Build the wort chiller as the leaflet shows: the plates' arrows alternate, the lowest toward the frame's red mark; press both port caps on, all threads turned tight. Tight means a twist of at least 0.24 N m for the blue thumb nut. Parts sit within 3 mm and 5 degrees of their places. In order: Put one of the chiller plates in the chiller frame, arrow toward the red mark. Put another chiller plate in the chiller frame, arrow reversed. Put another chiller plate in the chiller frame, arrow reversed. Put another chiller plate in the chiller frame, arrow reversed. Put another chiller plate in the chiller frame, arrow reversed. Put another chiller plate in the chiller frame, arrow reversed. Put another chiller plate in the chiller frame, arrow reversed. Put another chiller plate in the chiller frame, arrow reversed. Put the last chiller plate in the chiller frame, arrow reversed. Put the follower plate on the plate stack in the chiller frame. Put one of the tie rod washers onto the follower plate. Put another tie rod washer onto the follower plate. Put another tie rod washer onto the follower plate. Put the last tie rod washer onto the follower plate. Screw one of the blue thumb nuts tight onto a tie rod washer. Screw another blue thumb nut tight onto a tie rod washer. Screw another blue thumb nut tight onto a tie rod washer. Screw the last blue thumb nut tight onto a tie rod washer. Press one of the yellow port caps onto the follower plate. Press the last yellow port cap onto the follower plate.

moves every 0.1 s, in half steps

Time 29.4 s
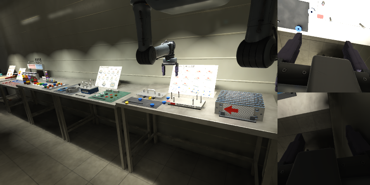C518 R678571427500600500584500446094e600517384 L556566545500600500584500445094e510518467

hold
B500499506
B499496519
B498492537
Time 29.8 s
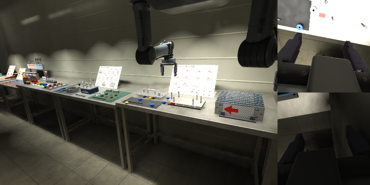C518 R679571431500600500586500449094e601517385 L552566544500600500586500449094e509518466

B497489552
B497487560
B497486561
B497488556
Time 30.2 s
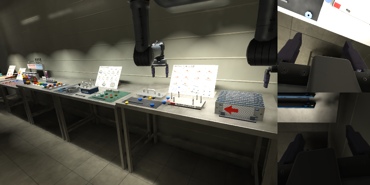C518 R679571449500600500594500465094e611517389 L534566538500600500594500465094e506518453

B497491544
B498494528
hold
hold
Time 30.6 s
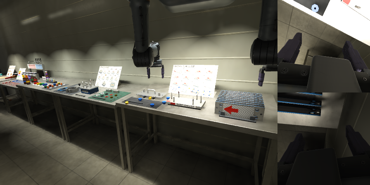C518 R678571456500600500596500472094e615517392 L527566534500600500596500472094e506518446

hold
hold
hold
R487500508500488500460
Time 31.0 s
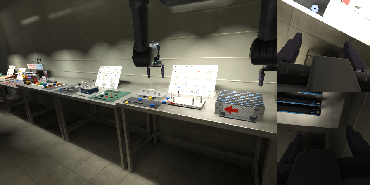C518 R678571456500600500596500473094e615517392 L528566534500600500596500471094e506518447

R468502520500470500460
R444504536500446500460
R421506551500424500500
R406508561500408500500
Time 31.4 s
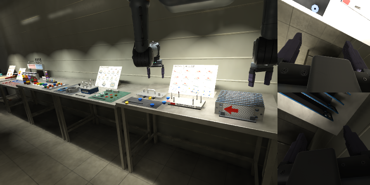C518 R664572465500600500598500519077e615516389 L527566534500600500596500471094e506518447

R400508563500404502460
R402508563500406502460
R410506558502414502460
R434504544502436500465
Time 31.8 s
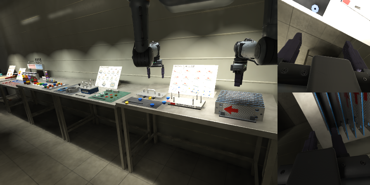C518 R643574478500600500565500576027e619517390 L527566534500600500596500471094e506518447

R459502527500460500500
R483500514500482502500
R494500505
hold
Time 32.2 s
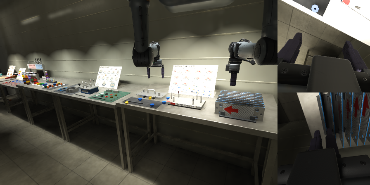C518 R640574480500600500554500584013e619517392 L527566534500600500596500471094e506518447

hold
hold
L502500502500504500500
L509502507500512500500
L520504516498524500500
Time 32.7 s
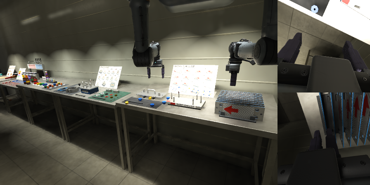C518 R640574480500600500555500584013e619517392 L528566534500600500595500469094e506518447

L531504523498538502500
L539504528498550502500e524496538
L548504533498558500500e535492544
L558500536496568500500e536488550
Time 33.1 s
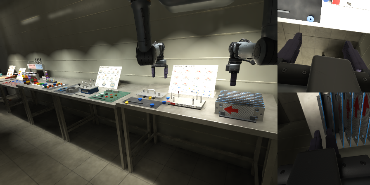C518 R640574480500600500555500584013e619517392 L537567541499600498577500436094e511517455

L562496535498576500500e536486556
L566494533498580498500e538482556
L568490529498582498500e538478556
L567486527500584498500e536474556
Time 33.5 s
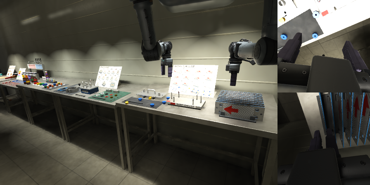C518 R640574480500600500555500584013e619517392 L549566547497600498534499406094e519513468

L565482523500580496500e536472552
L558482518500574496500e533472547
L552482512502568496500e529474541
L543482507502558498500e524476534
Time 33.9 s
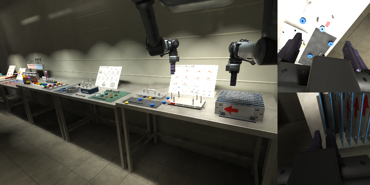C518 R640574480500600500555500584013e619517392 L564562552499600499469499405094e526507479

L533484504500544498500e521480526
L525488503500532498500e514486519
L514494502500518498500e507492511
L504498502500506500500
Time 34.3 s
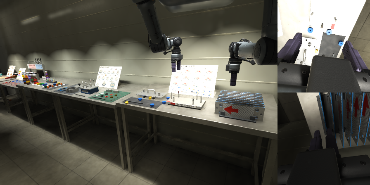C518 R640574480500600500555500584013e619517392 L570559553500600500446500416094e529504483

hold
hold
R500504500 L500504500
R500518500e504518500 L500516500e500518500
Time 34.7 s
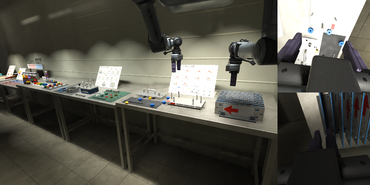C518 R640575480500600500555500584013e619517392 L570560553500600500445500416094e529504484

R500534500e504536500 L500534500e502536498
R500546498e502544500 L500546498e498544500
R502550500e502542500 L500552500e492542505
R500548500e502542500 L500548502e494542503
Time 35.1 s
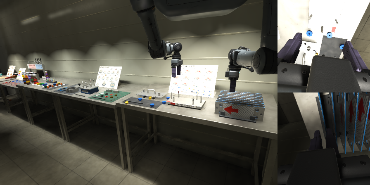C518 R640585480500600500555500584013e620526392 L570571553500600500445500416094e528512484

R500542500e500542500 L500542500e500542500
R500536500e500540500 L500536498e504542498
R500524500e498538500 L500524500e511536495
R500508500e498520500
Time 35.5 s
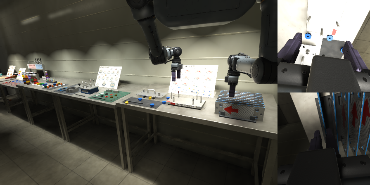C518 R640592480500600500555500584013e620535392 L570577553500600500446500416094e529521483

Re500504500
hold
hold
hold
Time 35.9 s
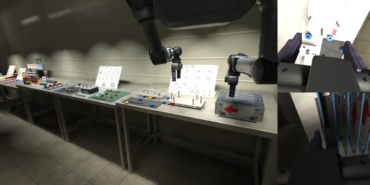C518 R640592480500600500555500584013e620535392 L570577553500600500446500416094e530522483

R502504500
R502512500
R500524500500498498500
R500536502
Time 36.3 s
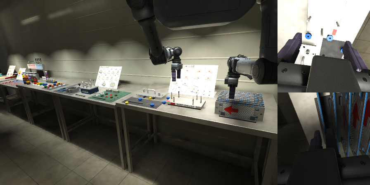C518 R640595480501600500554500584013e620535392 L570577553500600500446500416094e530522483

R502542502
R500544500
R500544500
R500542500500500500486
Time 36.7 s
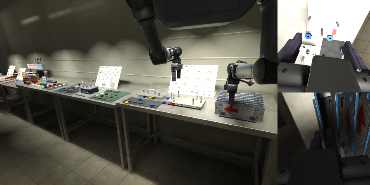C518 R640604480501600500554500584013e621535393 L570577553500600500446500416094e530522483

R500532500
R500522500
hold
R498502500
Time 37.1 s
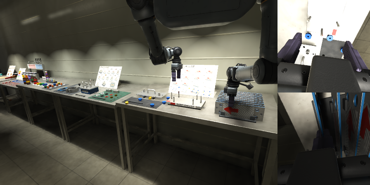C518 R640609480501600500554500584003e622535394 L570577553500600500446500416094e529522483

hold
R500500500
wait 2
R500488500
R500472500
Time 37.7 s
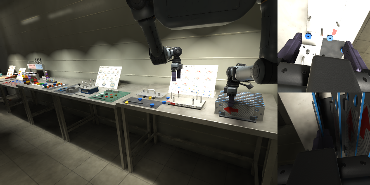C518 R640608480500600500554500584003e622535393 L570577553500600500446500416094e530522483

R500446500
R500424500
R500412502
R499412508500502500500
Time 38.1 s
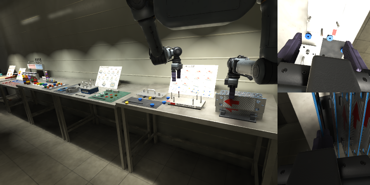C518 R640593480501600500554500584003e620535392 L570577553500600500446500416094e530522483

R497426528500510500500
R494444553500516500500 L502500500502502498500
R491464585500524500500 L512502501509506493500
R488480606500532500500 L524504501517510488500
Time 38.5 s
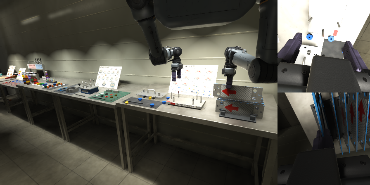C518 R639580492500600500564500577003e623536403 L571577553502600503444504417094e528523483

R487486616500534500500 L546506501530518477500
R487488616500534500500 L570508496542528465500
R485488616500536500500 L587514484549536452500e354516490
R485488618500536500500 L600514479550542442500e373508480
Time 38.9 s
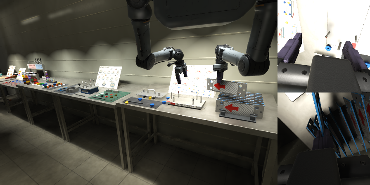C518 R635578517500600499582500557003e627534428 L585579552528592528435540436094e505527481

R487486620502536498500 L604508478549542436500e415506475
R489486620502536498500 L602502480547542432500e459508472
R490488606500532500500 L594498479539540431500e503514472
R490488590500526500500 L588496478533536434500e537510486
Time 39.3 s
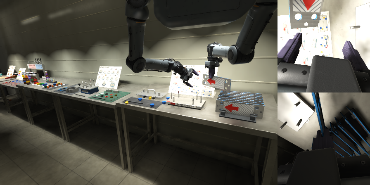C518 R632575543500600499594500533003e627523453 L607581547575555536451584475094e496529476

R493492565502520500500 L580496479527530437500e557502506
R496496541502512500500 L570496480522526441500
R498498520500506500500 L558498481516520448500
R499498510 L543496487510512463500
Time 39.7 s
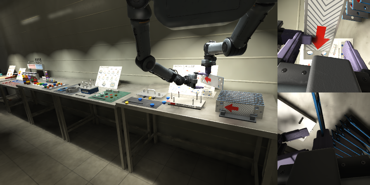C518 R631574553501600499597500523003e625515463 L621580543595516526485599496094e511527480

L527496493505506475500
R498500498500500500500 L512498497
R500500498 L502500498502502498500
hold
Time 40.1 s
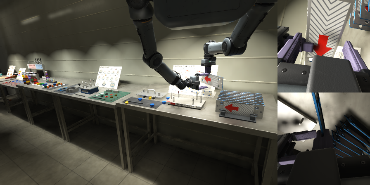C518 R631574553501600500597500522003e625515464 L626580542598500522500600500094e519525483

hold
L506500501500498500500
L512502503500498498500
L527500505500498498500
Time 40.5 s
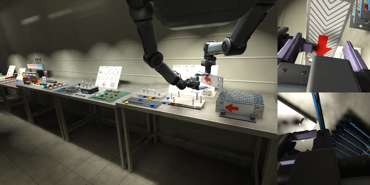C518 R631574553501600500597500523003e625515464 L627580542597499522501600500094e521524483

L537498508
L537498508
L527500505
L512502503
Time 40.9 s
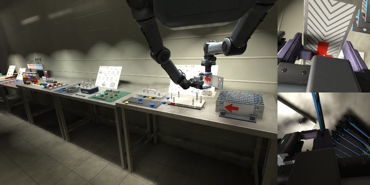C518 R631574553501600500597499523003e625515464 L634580543597499523501600500094e532519486

L502502502
hold
L500500500500500500487
L500500500
hold
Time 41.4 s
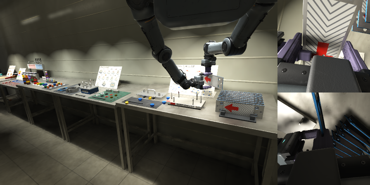C518 R631574553501600500597500523003e625515464 L635580544597499523501600500094e534518486

hold
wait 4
R500500500500500500511
hold
hold
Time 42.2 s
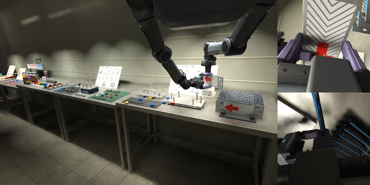C518 R631574553500600500597500523003e625515464 L634580544597499523501600500089e534518486

hold
hold
hold
R500490500
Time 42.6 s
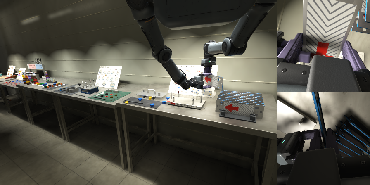C518 R631574553501600500597500523014e625515464 L634580544597499523501600500089e534518486

R500472500
R500462500
R500460502 L498500500
R502472496500498500500 L490504501499496506500
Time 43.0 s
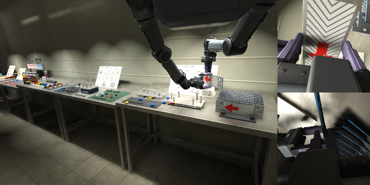C518 R631567553501600500597500523014e626515463 L634580543597499523501600500089e533518486

R504492485500496500500 L472510503496490519500
R503510473498492500500 L456516503493486525500
R504516461498488500500 L442518504489480531500e416548435
R511518451500482500500 L431520512484470538500e425542422
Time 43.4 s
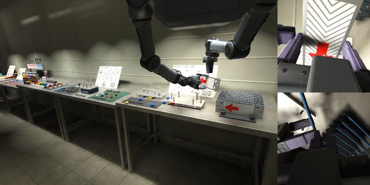C518 R632567547501600499595500530014e627519459 L624584545591522535479597492089e515529476

R513524438500480500500 L419524511481462542500e430530429
R514530424500476500500 L407526510473454547500e444522434
R518536411500470500500 L392528510466444552500
R521540399500466500500 L390530504456444553500
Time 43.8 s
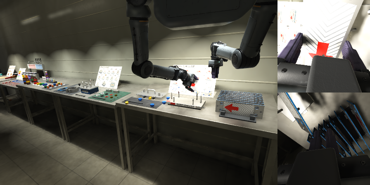C518 R635573532501600500589499546014e628529442 L605589547564557552456582464089e504534461

R522540395500466500500 L399530499447448552500
R520542395500464500500 L425524496441462551500
R522542393500464500500 L457520491439478547500
R522544395498464500500 L479524490440490543500
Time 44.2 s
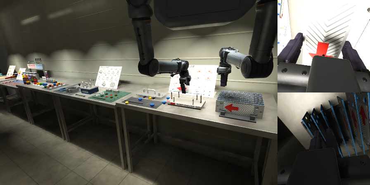C518 R641584505501600500571499571014e626536419 L586596545517595527448532421089e512533464

R521548397498466500500 L493532489446498536500
R517552416500472500500 L499530490459500527500
R511556436500480500500 L501522492476500517500
R506546463500488500500 L502512496489502507500
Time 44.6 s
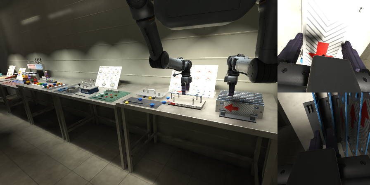C518 R644595488500600500556500583014e622536401 L586602543500600501446501416089e528526475

R504530483
R502514498500498500500 L502500502500500500500
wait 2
R500500500 L500498500
hold
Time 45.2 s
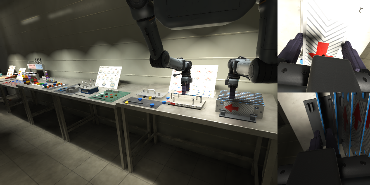C518 R645598487500600500554500584014e622536400 L586603543500600500446500416089e529526476

hold
R500502500 L500502500
R498506502 L500506500
R498516502 L500518500498502502500
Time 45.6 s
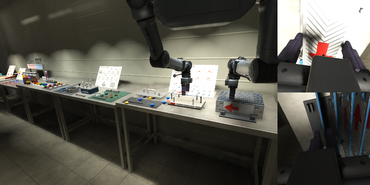C518 R644599487500600500554500584014e622536400 L586604543500600500446500416089e529526476

R500526502 L500530500
R502534500 L502536500500500500500
R500536500 L500540498
R500532500 L500542500
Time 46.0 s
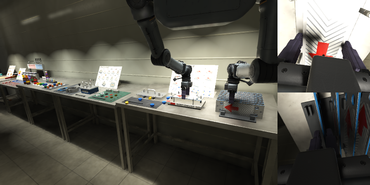C518 R644607487500600500554500584014e623536400 L586612543499600499445499416089e531524479

R502524500500502500486 L500542500500500500510
R500514500 L500530500
L498520500
L500510502
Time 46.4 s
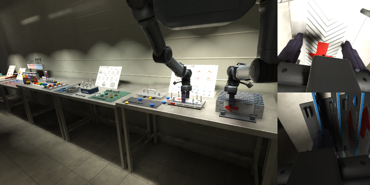C518 R644609487500600500555500584003e624536401 L585619543499600499445499416090e534520483

L500504500
hold
hold
hold
hold
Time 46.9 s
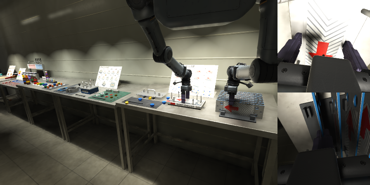C518 R644609487500600500555500584003e624536401 L585619543499600499445499416094e534520483

R500488500 L500488500
R500474500 L502474500
R500452500 L500454500
R502430500 L498434502e480522468
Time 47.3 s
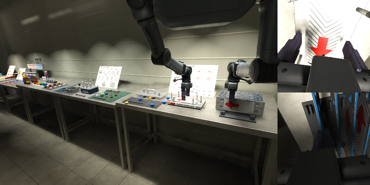C518 R644603487500600500555500583003e623536400 L586613543499600499445499416094e532523480

R500416502 L498430500
R499412506 L502440498
R496422523498506500500 L502460500500500500500
R493440543498514500500 L504478504504502498500
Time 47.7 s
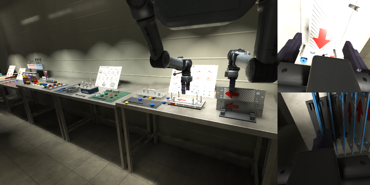C518 R644584491500600500558500581003e621536402 L586600543500600500445500416094e529526475

R488460572500524500500 L515488504513508490500
R482476593500532500500 L527490505524516483500
R480484607500536500500 L541486507537526470500
R478486613502538500500 L557480508545534457500
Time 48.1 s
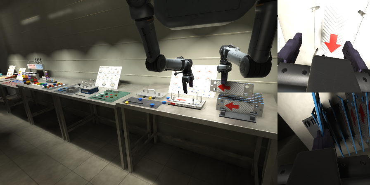C518 R641579508500600499574501568003e625535420 L591597544514598517437522425094e523530470

R477486615502538500500 L567474505549536448500
R478488613500538498500 L571470502548538442500e449518457
R479486615500538498500 L573468502545538439500
R480486613502536500500 L570466498541538435500
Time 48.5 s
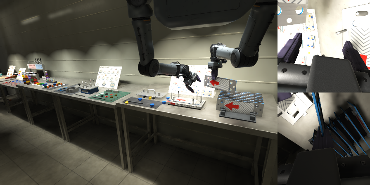C518 R635576534500600499590500543003e628528444 L607591544558572538440569460094e512534462

R481488603502534500500 L568462494537540432500
R483490584500528500500 L566462493530538430500
R490492555500518500500 L555464492523532435500
R495494531502510500500 L547468493518524442500
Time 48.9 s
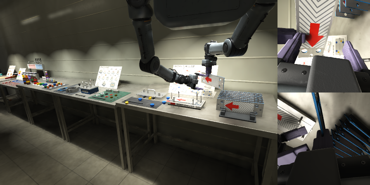C518 R632574553500600499598500522003e626516462 L622583543594520527481598494094e514531471

R497498512 L534476494511516456500
R498498504500502500500 L522482498507508471500
L510490499504504483500
hold
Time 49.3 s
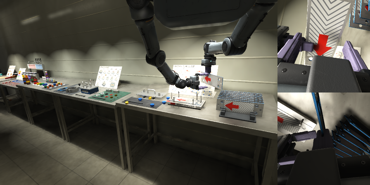C518 R631574554500600500598500521003e626514464 L626579542598500522500600500094e524524483

hold
hold
L506502501
L512502503500502498500
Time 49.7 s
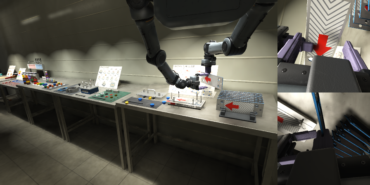C518 R631574554500600500598500521003e626515464 L627580542598500522500600500094e525523484

L529500505e541472524
L539500508e563460525
L537502506e568460517
L527498507502500500500e553470506
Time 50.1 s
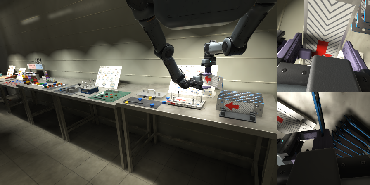C518 R632574554500600500598500521003e626515464 L634580543598499521501600500094e537515489

R500500500 L513498505e528484501
hold
hold
L500502500500500500487
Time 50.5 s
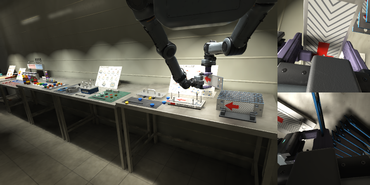C518 R631574554500600500598500521003e626515464 L635580544598498521501600501094e541513489

hold
hold
hold
hold
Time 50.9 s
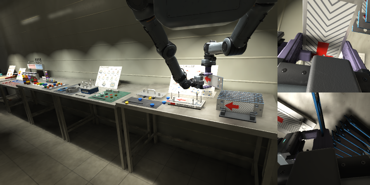C518 R632574554500600500598500521003e626515464 L635580544598498521501600501089e541513488

hold
hold
hold
R500500500500500500511
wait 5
